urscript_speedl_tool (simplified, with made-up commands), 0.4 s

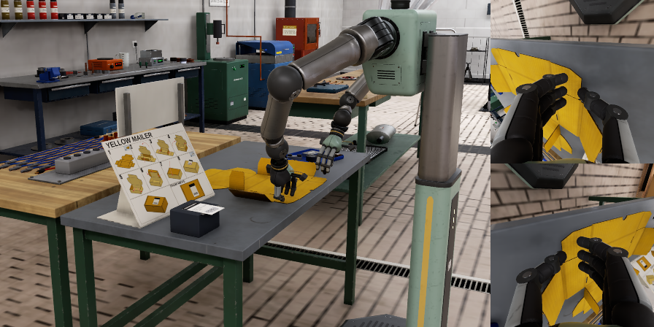R 330 619 2390, -35 84 -41, -35 -52 -78, 16, tips 0 -18 145, 23 16 147, 0 16 146, -23 16 146. L 141 624 2045, 15 84 52, -47 52 -71, 16, tips 0 18 145, 23 -16 146, 0 -16 147, -23 -16 147. Base. Camera 661, 0 24 97, 100 0 0

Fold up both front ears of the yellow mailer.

right: speedl(in_tool([0.007, -0.007, 0.036, 0.00, -0.01, 0.02]), a=5)
right: rq_move(221)
right: set_thumb([0.000, 0.000, 0.000])
right: set_index([0.000, 0.000, 0.000])
right: set_middle([0.000, 0.000, 0.000])
right: set_ring([0.000, 0.000, 0.000])
left: speedl(in_tool([0.006, 0.003, 0.032, 0.00, 0.00, 0.00]), a=5)
left: rq_move(222)
left: set_thumb([0.000, 0.000, 0.000])
left: set_index([0.000, 0.000, 0.000])
left: set_middle([0.000, 0.000, 0.000])
left: set_ring([0.000, 0.000, 0.000])
set_base([0.000, 0.000, 0.000])
